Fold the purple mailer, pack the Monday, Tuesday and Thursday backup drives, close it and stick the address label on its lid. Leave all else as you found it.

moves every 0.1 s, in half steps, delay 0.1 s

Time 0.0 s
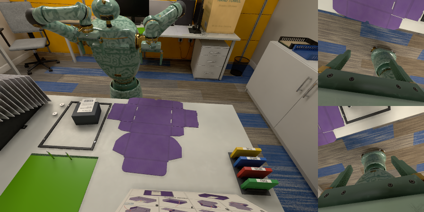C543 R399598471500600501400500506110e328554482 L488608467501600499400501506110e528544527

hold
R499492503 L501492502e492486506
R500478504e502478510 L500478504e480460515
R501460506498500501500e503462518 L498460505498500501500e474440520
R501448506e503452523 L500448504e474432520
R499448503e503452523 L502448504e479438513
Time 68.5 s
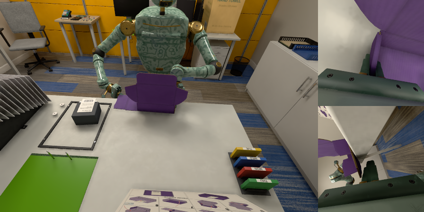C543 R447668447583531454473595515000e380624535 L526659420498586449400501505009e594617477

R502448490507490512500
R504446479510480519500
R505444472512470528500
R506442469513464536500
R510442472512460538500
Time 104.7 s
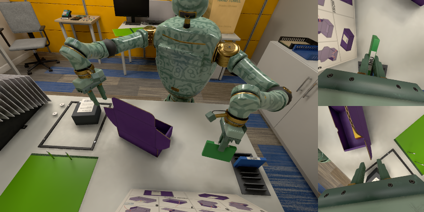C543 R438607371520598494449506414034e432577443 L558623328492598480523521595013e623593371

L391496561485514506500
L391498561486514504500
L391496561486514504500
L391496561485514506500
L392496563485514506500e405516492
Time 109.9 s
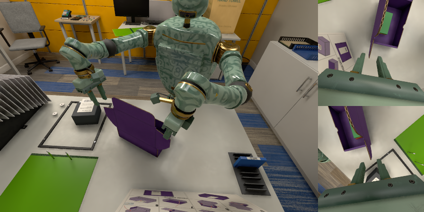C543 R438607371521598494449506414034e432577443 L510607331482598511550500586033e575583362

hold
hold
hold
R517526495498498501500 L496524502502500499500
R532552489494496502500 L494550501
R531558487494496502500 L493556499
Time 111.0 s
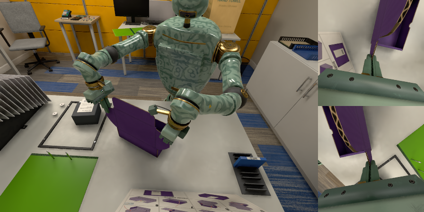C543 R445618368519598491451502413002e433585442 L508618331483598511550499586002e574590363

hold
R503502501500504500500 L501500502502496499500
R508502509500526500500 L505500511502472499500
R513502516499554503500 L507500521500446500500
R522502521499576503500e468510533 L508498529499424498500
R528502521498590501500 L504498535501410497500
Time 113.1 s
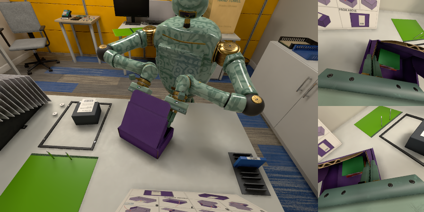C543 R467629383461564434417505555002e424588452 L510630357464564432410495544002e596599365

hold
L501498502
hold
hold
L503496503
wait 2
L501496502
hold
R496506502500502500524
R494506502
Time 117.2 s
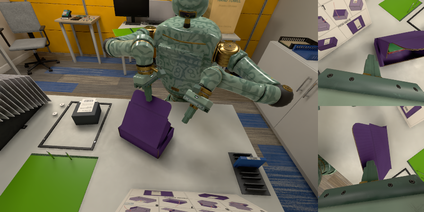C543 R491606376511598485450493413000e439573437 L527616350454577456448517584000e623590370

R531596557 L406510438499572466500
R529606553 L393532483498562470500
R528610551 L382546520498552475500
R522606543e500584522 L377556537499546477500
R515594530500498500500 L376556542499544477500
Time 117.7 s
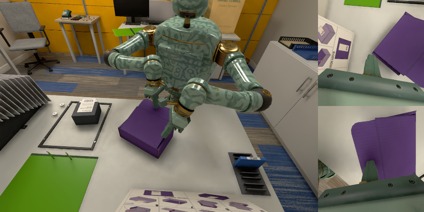C543 R499632390511598485450493414000e436591441 L502621338459590484510522597000e593590362

R510560518 L376556542497546477500
R505522507 L382554539498544479500
L422536527498528486500
L469514513498512494500
L497500503
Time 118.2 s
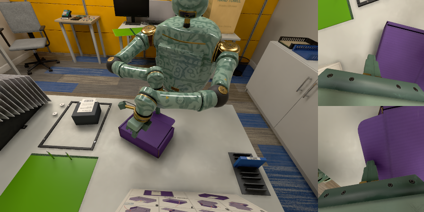C543 R501644394511598485451492413000e437601443 L473635346474596497548516586000e557592369

hold
hold
hold
hold
L498500501
hold
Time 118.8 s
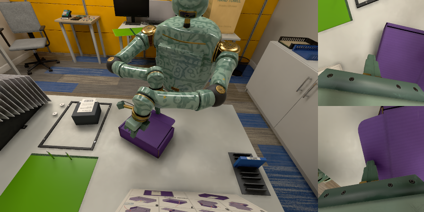C543 R501644394511598485451492413000e436601443 L473635347474596496549517585000e557592369

hold
hold
R510510498498502501500 L508528499502502499500
R515516494496506502500 L516554496504504498500
R511520491494504502500 L514558498507504495500
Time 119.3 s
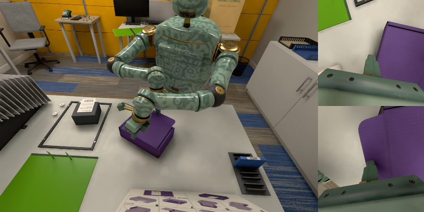C543 R502645394510598483450490414000e437601443 L474639347474597497550516585000e557593370

R502522488493502505500 L508542503508502494500
R494524485490500507500 L502522506507500495500
R490526481488500507500
R489520479488500507500
R486510478490500507500
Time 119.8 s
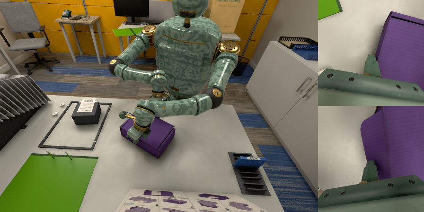C543 R502650390504596474449480416000e439605443 L475647347477597502552510585000e555597371

R487492479
R487470479498500501500
R486448478
R486438478 L501500506
R485440474
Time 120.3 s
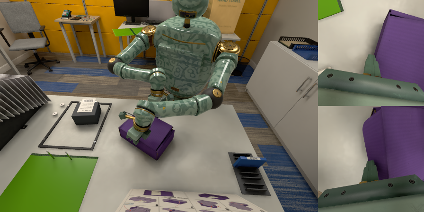C543 R499644386503596472450477417000e438602442 L475647346477597502552511585000e555597371

R484444472
R485456474
R486470478e502490495 L501500506
R487486479
R490500482
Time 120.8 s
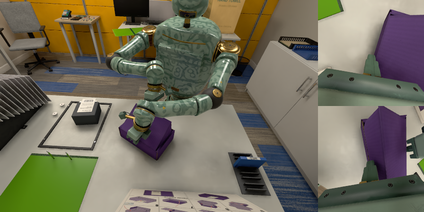C543 R496634381503596472450477417000e438594440 L475647346477597502552511585000e555597371

R497512493
R503522503
R506530508
R507532510
R505520507
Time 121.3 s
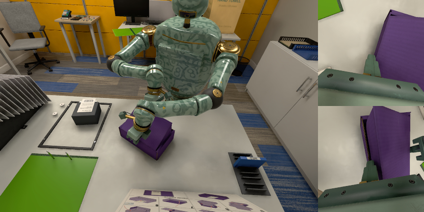C543 R496639381503596471450476417000e438598441 L475647346477597502552511585000e556597371

R502504506502500499500
R508484514516500491500
R515464524528500484500 L503494503
R511436515522500486500 L523462488497500503500
R498420494 L548430475493500505540
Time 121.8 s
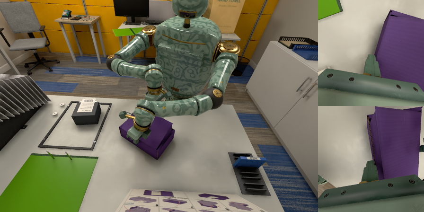C543 R499636385510598484448491415000e438596440 L476646346477597502552510585000e556597371

R484444472 L581430472
R475486461 L607452476
R480532469e510532498 L618466476
R492558486e509550505 L621466477
R499562498 L620464480
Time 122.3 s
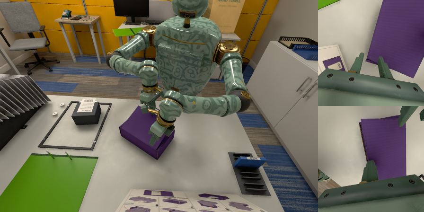C543 R495632379511598486448493415000e439591438 L500632340475597499551514585040e579593363

R498552501 L611468481
R498540501 L573482487
R498528501
R498516501
hold
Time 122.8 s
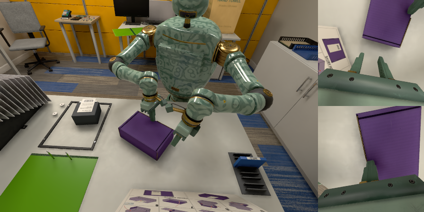C543 R494643378511598485448493415000e440600440 L519627336475597499551514585040e598590363

L503498501
hold
hold
hold
R490448507497498499500
R471404514491494499535
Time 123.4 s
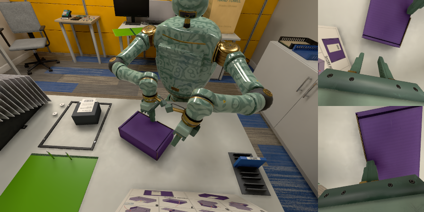C543 R494643378511598485448493415000e440600440 L519626336475597500551514585040e598590363

R435418532480486500500
R403464548471480499500e413524596
R385488556467476499500e413554626
R383496556465474500500
R385498556464474502500
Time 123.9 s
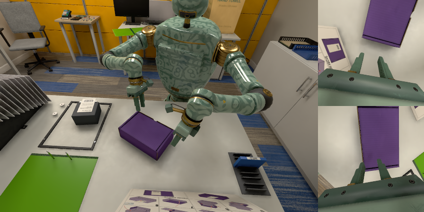C543 R475629387515593467460476412035e423599458 L519627336475597500552513585040e598590363

R384498558464474502500
R384498558465476500500
R385498556465476500500
R386498555463474500500
R387498557463474500500e505478630
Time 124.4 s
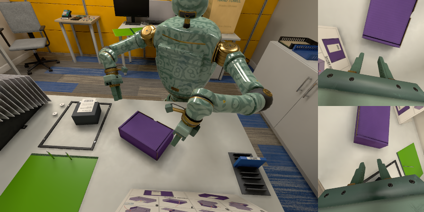C543 R444628401525578443479447418035e411606499 L519626336475597500551514585040e598590363

R387502557463476500500e513478607
R386510555461476501515
R387518552461474501500
R389524551463474500500
R393528550463476500500
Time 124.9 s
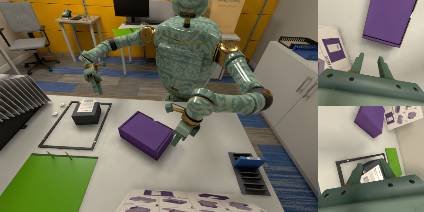C543 R413630416539556427496422438050e414602525 L519626336475597500551514585040e598590363

R401528549466476501500
R441520530477484501500e507542460
R482508510e504522479
hold
hold
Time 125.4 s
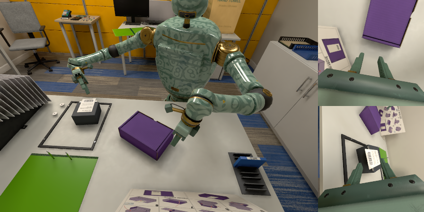C543 R393635426550537422503409459050e417613519 L519627336475597500552513585040e598590363

R504500498
hold
hold
R504498500
hold
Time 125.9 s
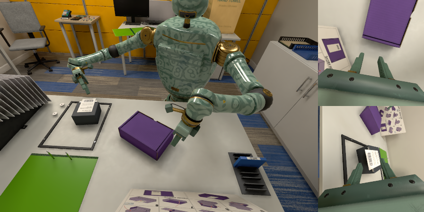C543 R393635425550538422504409458050e417613519 L519626336475597500551514585040e598590363

hold
hold
R510508467
R519518438501502502500
R523522436
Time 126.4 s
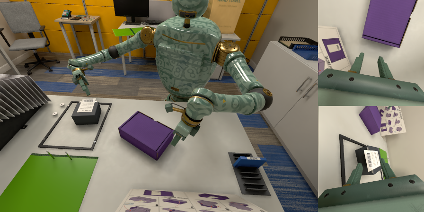C543 R395636421551538423504409458050e417614517 L519626337475597499551514585040e598590363

R522518454
R514508477
hold
hold
R501500502500500500460
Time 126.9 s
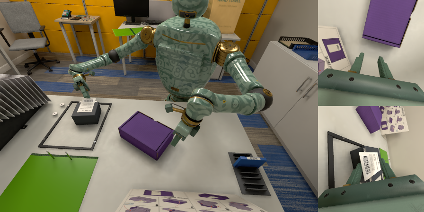C543 R398639412550539422504409458050e418618510 L519626336475597500551514585040e598590363

R501500502500500500460
R500500500500500500471
R500498500
R502494499
R501480502
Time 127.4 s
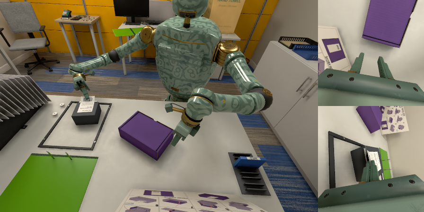C543 R398639413549539422504410457000e418618511 L519626337475597500552514585040e598590363

R502458504
R500428511
R500410515
R498436512
R500476504
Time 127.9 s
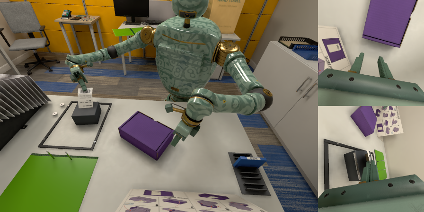C543 R398624415549539422504410458000e415612514 L519626336475597500551514585040e598590363

hold
hold
hold
hold
R499500503
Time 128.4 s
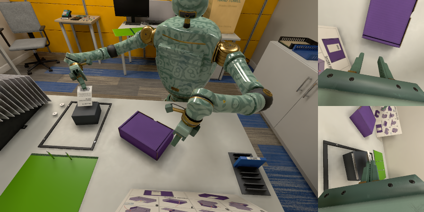C543 R398623415550539422504410458000e415611514 L519626336475597500551514585040e598590363

hold
R499498503
hold
hold
hold
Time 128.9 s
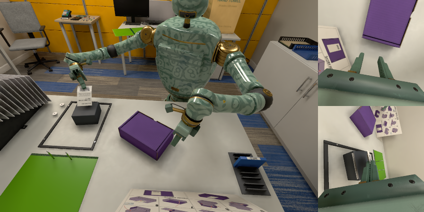C543 R398623415550539422504410458000e415611514 L519626336475597500551514585040e598590363

R543500479500510500500e506502524
R586500457500518500500e513506536
R608500447498522501500e513510531
R605498446498524501500
R605502446500524500500
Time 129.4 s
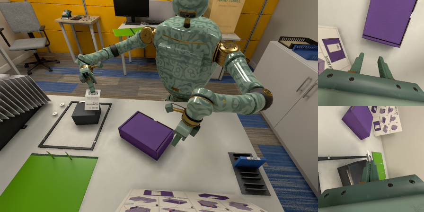C543 R415623407539539417499410457000e417612519 L519626336475597500551514585040e598590363

R604498447500524500500
R606498448498522501500e509530466
R609496449497522499500e527562445
R608496447497522499500e544588425
R605496446498522501500e563598408
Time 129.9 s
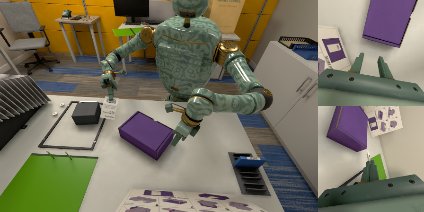C543 R443624393522539410490410458000e419619513 L519626336475597500551514585040e598590363

R602496448498524501500
R603496450498524501500
R603496450498524501500
R603496450498524501500
R604498449500524500500e634544411
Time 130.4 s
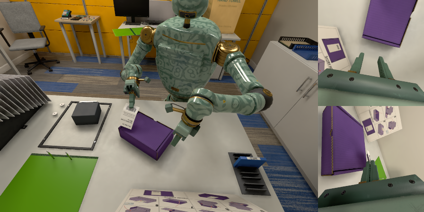C543 R470624379502538408481409462000e441641487 L519626336475597500551514585040e598590363

R598498454500520500500
R563498473498512501500
R523498492
R501500502500502500500
hold
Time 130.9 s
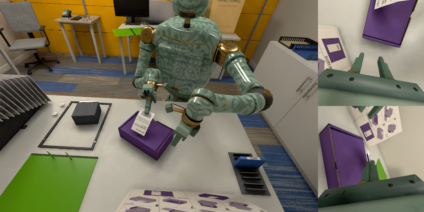C543 R486623371490538408477409465000e465648472 L519626336475597500551514585040e598590363

hold
R502518499500502500500
R502536499500506500500
R507544506500506500500
R510540513
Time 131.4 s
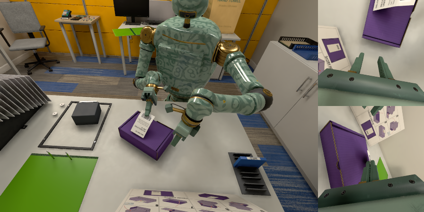C543 R486629371488538408476409465000e466649474 L519627336475597500551514585040e598590363

R510538513
R507536510
R506532508
R503526507
R502514504
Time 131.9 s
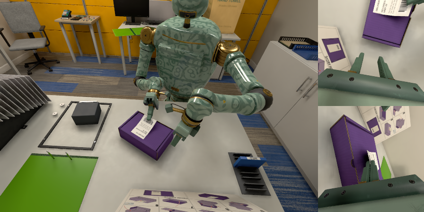C543 R488638374487538409475409466000e466651480 L519627336475597500551514585040e598590363

R500504500500500500514
R499492498
R497486497
R497490497
R500496500
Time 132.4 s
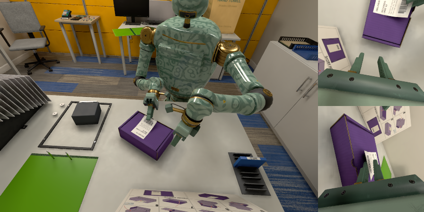C543 R488638373487538409475409466014e466651481 L519627336475597500551514585040e598590363

R509498511
R517498525
R522496532
R521496530
R514498518
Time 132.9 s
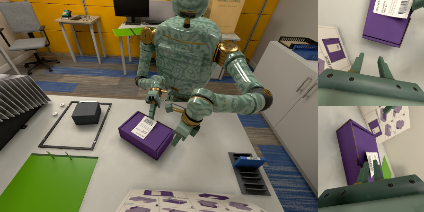C543 R491637378487538409475409466014e468652483 L519626336475597500551514585040e598590363

R505498507
hold
hold
R495494487520498507486
R488490472541494511500
R489504468549492512500
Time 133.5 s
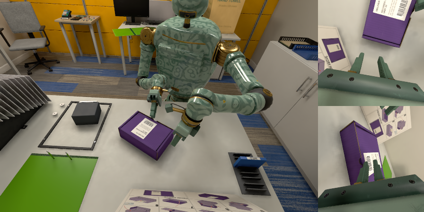C543 R492637379487543411477411461003e471652482 L519626337475597499551514585040e598590363

R489524474546492511500
R491530484534494507500
R493528490521496504500
R496518495
R498508501503500501500
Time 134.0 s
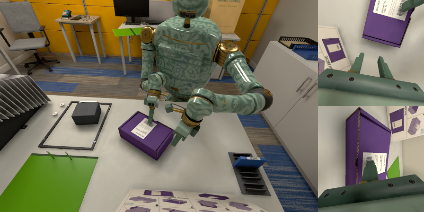C543 R489642372488570429487428431000e479647466 L519627336475597500551514585040e598590363

hold
hold
R498492496
R494480492
R484480477
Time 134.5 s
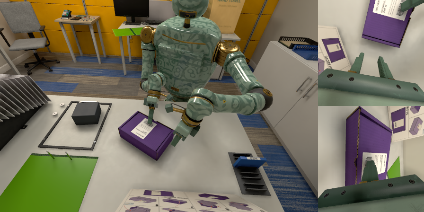C543 R489641372488571430488429431000e479647465 L519627336475597500551514585040e598590363

R475492467
R480512474
R491522489
R499516498
R501506502
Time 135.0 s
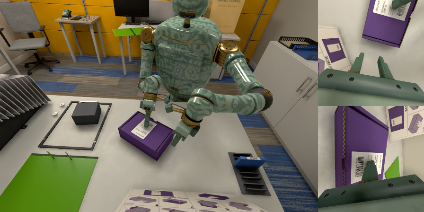C543 R485642366487570430487429431000e476645461 L519626336475597500551514585040e598590363

R500494500e495496493
R496482495
R485480480
R476492469
R480510474
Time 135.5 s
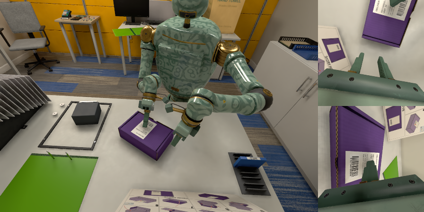C543 R483639363488571430488429431000e475643459 L519626336475597500551514585040e598590363

R491522489
R499516498
hold
R500494500
R496484495
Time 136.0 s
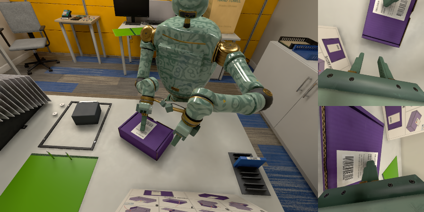C543 R481642360487570430488429431000e472642458 L519626337475597499551514585040e598590363

R484482478
R475492467
R480508474
R491520489
hold
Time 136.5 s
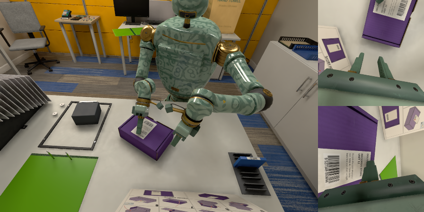C543 R477641355488571430487429430000e470638454 L519627336475597500551514585040e598590363

R501506502
hold
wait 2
R496466521
R489428541502500499540
R478412560500500500540
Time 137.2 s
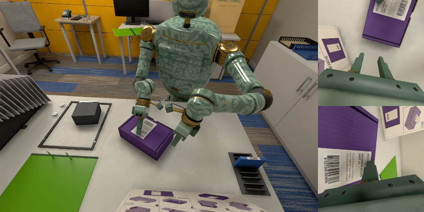C543 R477639356488570430488429431000e470639454 L519627336475597500551513585040e598590363

R469420570500500500540
R463426577501502502539
R461430577
R461428577502500499500e529490481
R464432574e526482474
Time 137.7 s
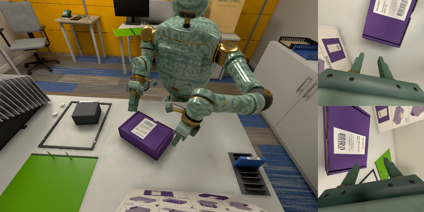C543 R469619374487570430488429431070e475639454 L519627336475597500551513585040e598590363

R476456545e520486481
R492484517501502502500e509494492
Re501500497
hold
hold
